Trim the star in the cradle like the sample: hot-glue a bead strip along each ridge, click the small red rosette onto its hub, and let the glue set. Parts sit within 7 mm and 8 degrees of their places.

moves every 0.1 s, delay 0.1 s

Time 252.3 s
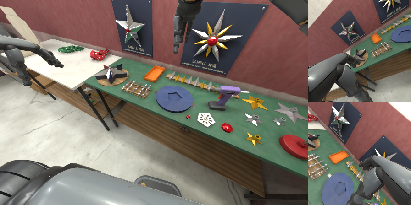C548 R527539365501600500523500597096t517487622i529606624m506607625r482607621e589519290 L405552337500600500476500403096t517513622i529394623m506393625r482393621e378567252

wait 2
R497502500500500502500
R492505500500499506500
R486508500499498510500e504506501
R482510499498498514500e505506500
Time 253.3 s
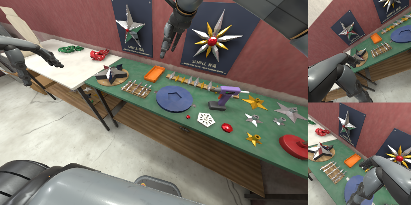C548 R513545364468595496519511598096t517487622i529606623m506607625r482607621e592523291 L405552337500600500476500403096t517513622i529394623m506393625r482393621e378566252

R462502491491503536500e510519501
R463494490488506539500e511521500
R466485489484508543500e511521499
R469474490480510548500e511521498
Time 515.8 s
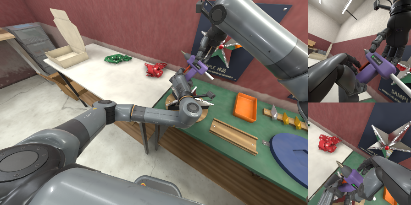C548 R554559371470594486548527584061t517507624i527585625m506583625r484584621e604546288 L545579367547529583567550445038t516479624i527415625m506435626r486434620e452589319

Rt500503500i500495500m500495500r500495500
Rt500503500i500495500m500495500r500495500
Rt500503500i500495500m500495500r500495500
Rt500503500i500495500m500495500r500495500
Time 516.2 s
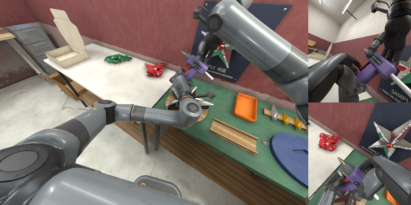C548 R553562370470594486548527584052t517510624i527579625m506577625r485578621e604548288 L545579367547529583567550445038t516479624i527415625m506435626r486434620e452589319

Rt500504500i500495500m500495500r500495500
Rt500505500i499494500m500495500r500495500
Rt500505500i499494500m500495500r500494500
Rt500505500i499494500m500499500r500495500
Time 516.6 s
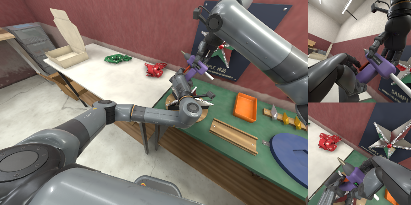C548 R553562370470594486548527584040t517515624i526572625m506570625r485571621e604548288 L545579367547529583567550445038t516479624i527415625m506435626r486434620e452589319

Rt500506500i499494500r500494500
Rt500506500i499494500r501494500
Rt500506500i500499500r501494500
Rt500511498i499493498m500496499r500498499
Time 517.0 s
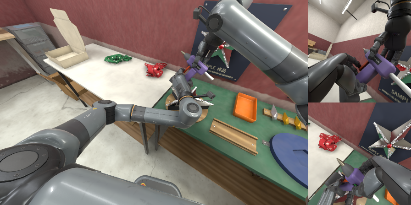C548 R553562370470594486548527584033t517519624i525567625m506570625r486566621e604548288 L545579367547528583567550445038t516479624i527415625m506435626r486434620e452589319

Rt503533489i499482493m500490496r500494498
Rt506550476i498471487m500484494r501491497
Rt507553471i497467485m500485494r501490497
Rt507553471i497466484m500483494
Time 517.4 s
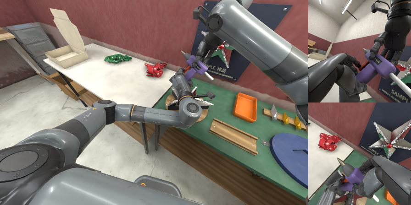C548 R553562370470594486548527584027t517523624i525566625m506567624r486566621e604548288 L545579367547528583567550445038t516479624i527415625m506435626r486434620e452589319

Rr501489496
hold
Rm500483493 Lt503482497i500507500
hold
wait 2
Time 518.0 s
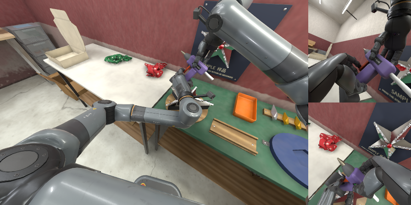C548 R553562370470594486548527584027t517523624i525566625m506567624r486566621e604548288 L545579367547529583567550445038t517480624i527415625m506435626r486434620e452589319

R499499499 Lt502491499i500503500m500506498
Lt500500499i500499500m500500501
Lt500501500m500499500r500499500
Lt500501500i500499500m500498500r500498500
Lt500501500i500498500m500497499r500497500
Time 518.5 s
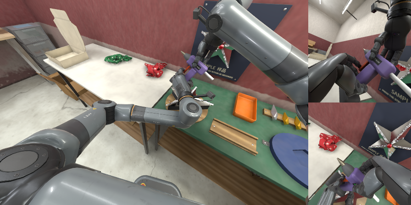C548 R553562370470594486548527584027t517523624i525566625m506567624r486566621e604548288 L545578367547528583567550445042t516482624i527414625m506434626r486433620e452589319

Lt500502500i500497500m500497500r500496500
Lt500509499i501492500m500488499r499487501
Rt508553470r501490497 Lt501513499i501487500m500479499r499483501
Lt500516499i502484499m500477499r498481501
Lt500514499m500480499r498482500
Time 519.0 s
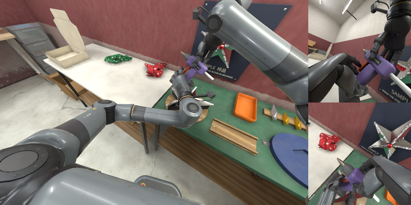C548 R553562370470594486548527584027t517523624i525566625m506567624r486566621e604548288 L545578367547528583567550445059t517490624i528405625m506423625r485421621e452589319

Lt500509500
hold
Li500501500
Li500502501
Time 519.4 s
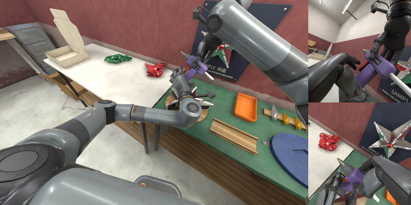C548 R553562370470594486548527584027t517523624i525567625m506567624r486566621e604548288 L545578367547528583567550445088t517504623i529394624m506403624r483404621e452589319

L497499495i500503501
L492496486i500504501e495511492
L484491477i500505501e490522485
L475488471i500504500e485529478
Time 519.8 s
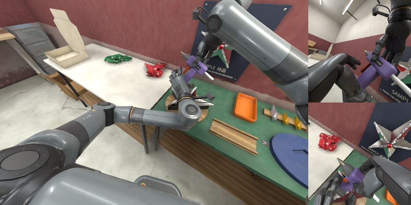C548 R553562370470594486548527584027t517523624i525567625m506567624r486566621e604548287 L542578363547529583566550445087t517504623i529399625m506403624r483404621e450591318

R506499495 L465488478i500504500e475524479
R515499489500499499500 L457491494e463510486
R528500482500498497500 L454494509e455498491
R538500476500498497500 L455497519e452491491
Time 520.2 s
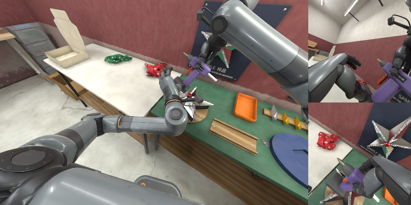C548 R557562367472595486547526584027t517523624i525567625m506567624r486566621e607548286 L527573357548529583566550445084t517504623i528403625m506403624r483404621e440600310

R544501471500498497500 L457498522e454488490
R546501469501498497500 L459498522e457486488
R547501469501498496500 L465498519e465487489
R546501469500497496500 L473499514e475489491
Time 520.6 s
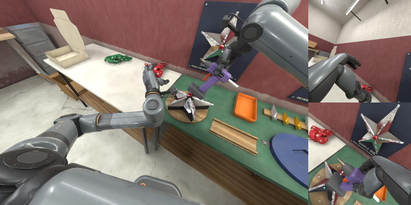C548 R576564355477596487546523586027t517523624i525567625m506567624r486566621e619550271 L509572366548529583566550444084t517504624i528403625m506403624r483404621e419596306

R546501470500497496500 L483500508e485493494
R546501470500498496500
R546501470500498496500e513486451
R546501469500498497500e509482448
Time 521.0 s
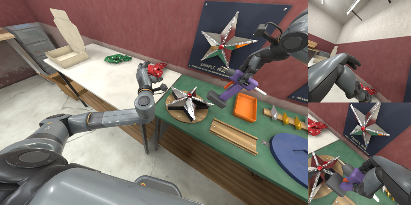C548 R596565342484598486544519587027t517523624i525567625m506567624r486566621e628548252 L503572369548529583566550444084t517504624i528403625m506403624r483404621e411592303

R546501469500498497500e504477445
R546501470500498496500e497468446
R546501470500497496500
R545501470501497496500t509553471r501489496
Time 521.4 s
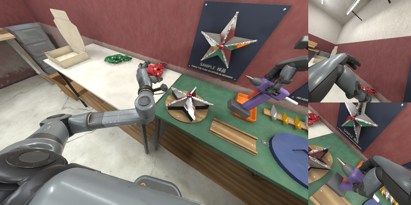C548 R619566327490599486541517589027t517523624i525567625m506567624r486566621e628532223 L503572369548529583566550445084t517504624i528403625m506403624r483404621e411592303

R545501470501498496500
R546500469501498496500
R546499469501498496500e476473476
R547500470500498496500
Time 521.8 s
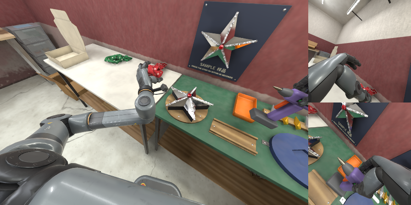C548 R636567316496599487539513591027t518523624i525567625m506566624r486565621e618516211 L503572369548529583566550445084t517504624i528403625m506403624r483404621e412592303

R547501470500498496500
R546502469500498495500 L500499500
R545501469501498495500
R545501470501498496500
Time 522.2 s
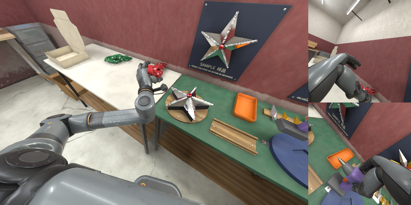C548 R656568303502599488537510592027t519523624i525567625m506566624r486565621e612511204 L503572369548529583566550445084t517504624i528403625m506403624r483404621e411592303

R545501470500498496500
R545502470500498496500
R545502470500497496500
R545502470500497496500
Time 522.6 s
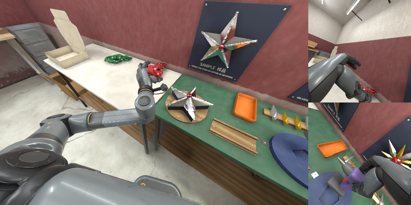C548 R678570288509599489534507594027t519523624i525567625m506566624r486565621e611512201 L503572369548529583566550445084t517504624i528403625m506403624r483404621e412592303

R545501470500498496500
R545501470501498495500
R545501470501498495500
R545502470500498496500
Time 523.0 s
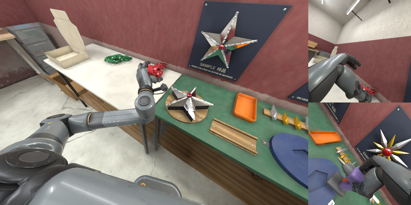C548 R698571275515598491531504595027t519523624i525567625m506566624r486565621e615517203 L503572369548529583566550445084t517504624i528403625m506403624r483404621e412592303

R545502470500497496500
R545501470501497495500
R544503470501498495500t506553470r501491497
R543507471500498496500
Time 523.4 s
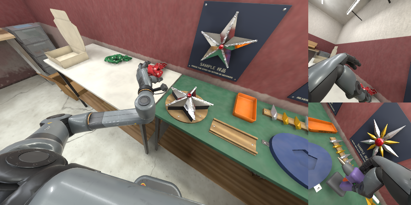C548 R715572264520598492528502596027t519523624i525567625m506566624r486565621e620522207 L503572369548529583566550445084t517504624i528403625m506403624r483404621e411592303

R538516475500498496500
R528530481
R517536487500500498500
R508531493
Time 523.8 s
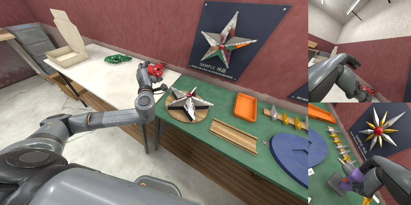C548 R730582254524597493525500597027t518523624i525567625m506566624r486565621e627533220 L503572369548529583566550445084t517504624i528403625m506403624r483404621e411592303

R502519496
R499507499
hold
hold
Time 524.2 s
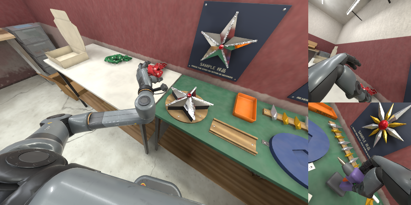C548 R731590253525597493526500597027t518523624i525567625m506566624r486565621e629537224 L503572369547529583566550445084t517504624i528403625m506403624r483404621e412592303

hold
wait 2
R498496500 L498500500
hold
hold
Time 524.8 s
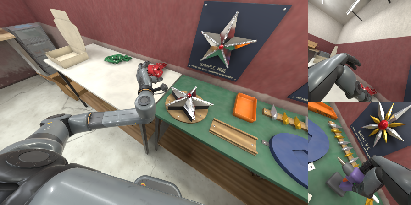C548 R731590253525597493526500597027t518523624i525567625m506566624r486565621e629537223 L503572369547529583566550445084t517504624i528403625m506403624r483404621e411592303

L499500500
hold
R500499500
R501500501498499500500
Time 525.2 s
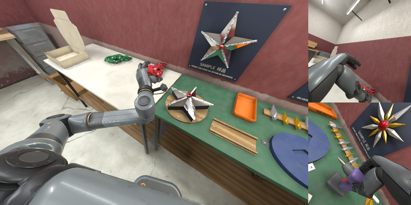C548 R731590253525597493526500597027t518523624i525567625m506566624r486565621e629537223 L503572369547529583566550445084t517504624i528403625m506403624r483404621e411592303

R501503503497497501500
R501502506497497501500t505553471
R501502504498498501500
R499503499499499501500
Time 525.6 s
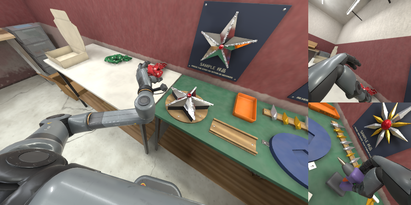C548 R732591255524597490522504597027t517523624i525566625m506566624r486565621e630542232 L503572369547529583566550445084t517504624i528403625m506403624r483404621e411592303

hold
hold
hold
hold
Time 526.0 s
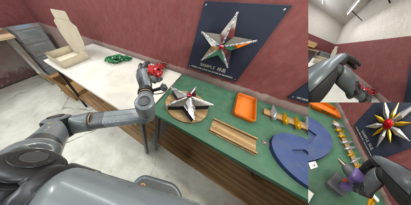C548 R731592254523597490522505597027t516523624i525566625m506566624r486566621e630543234 L503572369547529583566550445084t517504624i528403625m506403624r483404621e411592303

R500496502500500499500e500497495
R499495503500499499500e498493484
R496498501e497488477
R493503497500500500500e497485477
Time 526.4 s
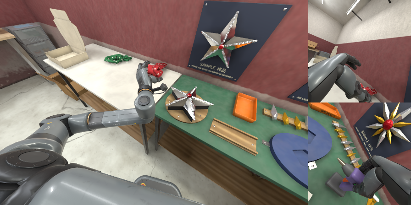C548 R731591255524597490521505598027t516523624i525566625m506566624r486566621e630542231 L503572369548529583566550445084t517504624i528403625m506403624r483404621e411592303

R494506496500501501500
R497506499
R499505500
R499505500
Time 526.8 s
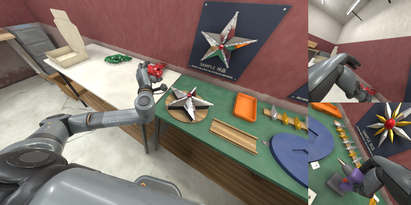C548 R730594254523597490522505597027t516523624i525566625m506566624r486566621e630539225 L503572369548529583566550445084t517504624i528403625m506403624r483404621e411592303

R499505499
R500499500
R500499500t508553471
hold
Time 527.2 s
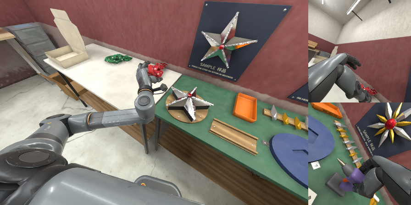C548 R730594254523597490522505597027t516523624i525566625m506566624r486566621e630539225 L503572369548529583566550445084t517504624i528403625m506403624r483404621e412592303

hold
hold
hold
Rt507548477i498471487m500486494r501491497
Rt502522494i499487496m500494498r500496499
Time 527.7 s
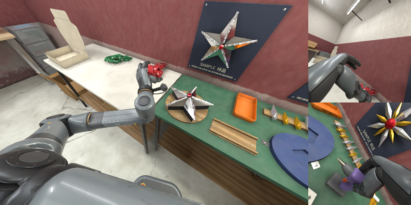C548 R730594254523597490522505597027t516523624i525566625m506566624r486566621e630539225 L503572369548529583566550445084t517504624i528403625m506403624r483404621e411592303

Rt500499500i500501500m500501500r500501500
hold
Rt499499500i500502500m500502500r500502500
R500500500t500499500i500502500m500502500r500503500
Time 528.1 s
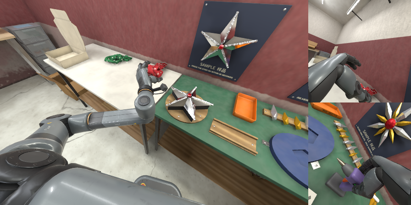C548 R730594254523597490522505597031t517520624i525568625m506568624r486567621e630539225 L503572369548529583566550445084t517504624i528403625m506403624r483404621e411592303

Rt500497499i500504500m500504500r500505500
Rt500493499i501509500m500510500r499509500
Rt500490499i501512500m500513500r499512500
Rt500494500i501509500m500509500
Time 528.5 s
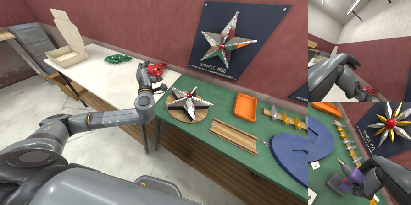C548 R730595254523597490522505597039t517517623i526572625m506572625r485572621e630539225 L503572369548529583566550445084t517504624i528403625m506403624r483404621e411592303

Ri500504500
Rt500501501
R499499500
R497490501
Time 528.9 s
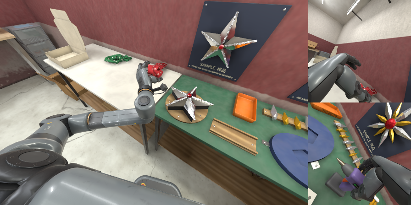C548 R730594254523597490522505597053t517511624i527581625m506581625r484581621e630539225 L503572369548529583566550445084t517504624i528403625m506403624r483404621e411592303

R495478502t500501500
R490463502
R484454503
R478451501
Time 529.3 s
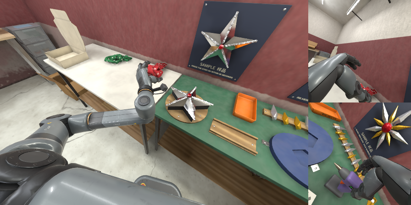C548 R726583255523597490522505597052t517512624i527581625m506581625r484581621e626530217 L503572369547529583566550445084t517504624i528403625m506403624r483404621e411592303

R474455499
R477464497
R483475498
R491487500
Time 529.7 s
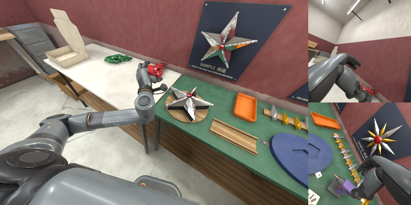C548 R717566255524597490522505597052t517513624i527581625m506581625r484581621e620521207 L503572369547529583566550445084t517504624i528403625m506403624r483404621e412592303

R497496500
R500500500
hold
hold
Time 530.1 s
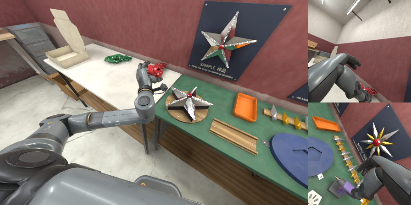C548 R715564255523597490522505597052t517513624i527581625m506581625r484581621e619520206 L503572369547529583566550445084t517504624i528403625m506403624r483404621e411592303

hold
R500501501
R500502501
hold
hold
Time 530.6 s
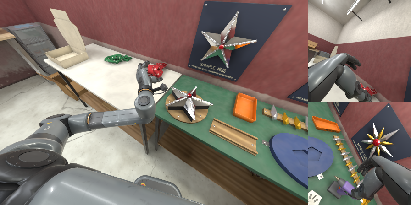C548 R715564255523597490522505597052t517513624i527581625m506581625r484581621e619520206 L503572369548529583566550445084t517504624i528403625m506403624r483404621e411592303

hold
hold
hold
hold
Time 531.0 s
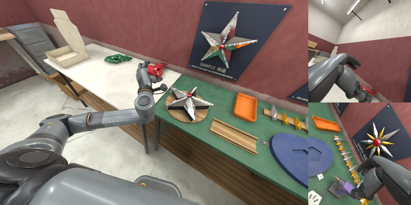C548 R715564255523597490522505597052t517513624i527581625m506581625r484581621e619520206 L503572369548529583566550445084t517504624i528403625m506403624r483404621e412592303

hold
R500500500
hold
hold
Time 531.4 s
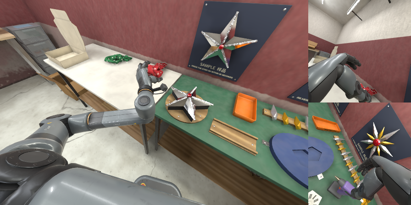C548 R715564255523597490522505597052t517513624i527581625m506581625r484581621e619520206 L503572369547529583566550445084t517504624i528403625m506403624r483404621e411592303

done
